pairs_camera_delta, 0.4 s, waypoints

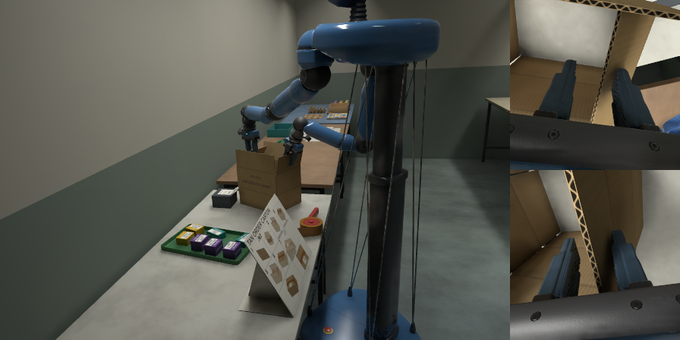R 175 -47 2015, -22 80 55, 66 54 -52, 36. L -15 -99 2129, 10 96 27, -70 -12 70, 40. Base. Camera 850, -7 -95 -30

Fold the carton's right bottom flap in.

R: position x=+3 y=+3 z=-2 rotation rx=-0.2 ry=+0.0 rz=+0.5 grip=-36 | L: position x=+0 y=+1 z=+1 rotation rx=-0.2 ry=+0.5 rz=+0.1 grip=+10
